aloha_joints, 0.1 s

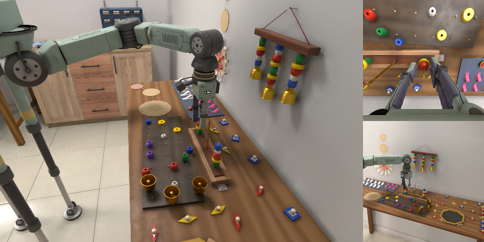R joints -29 99 87 90 81 93 118, 756 -160 82, 0 0 -100, -1 100 0, 32. Torso joints 525. Base. Camera 564 -737 468, 18 82 -54, 98 -21 1
[-0.499, 1.734, 1.519, 1.565, 1.408, 1.624, 2.060, 0.27, 0.525, 0.000, 0.000, 0.000]

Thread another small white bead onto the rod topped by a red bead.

[-0.498, 1.752, 1.502, 1.557, 1.391, 1.643, 2.063, 0.27, 0.525, 0.000, 0.000, 0.000]
